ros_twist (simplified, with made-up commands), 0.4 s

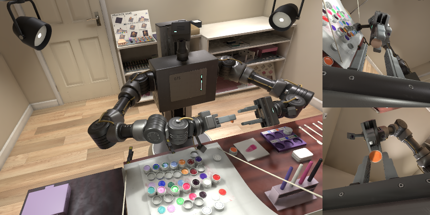R 530 7 157, -4 100 -5, -71 -7 -70, 26. L 536 62 151, -3 -100 0, -71 2 71, 37. Base. Camera 1029 -355 623, -81 17 -57, 26 96 -8

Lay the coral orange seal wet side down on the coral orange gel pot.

right_twist: {linear: {x: 0.000, y: 0.000, z: 0.000}, angular: {x: 0.00, y: 0.00, z: 0.00}}
right_gripper: {position: 0.023}
left_twist: {linear: {x: -0.005, y: -0.092, z: 0.001}, angular: {x: 0.00, y: 0.00, z: 0.00}}
left_gripper: {position: 0.037}
cmd_vel: {linear: {x: 0.000, y: 0.000}, angular: {z: 0.000}}
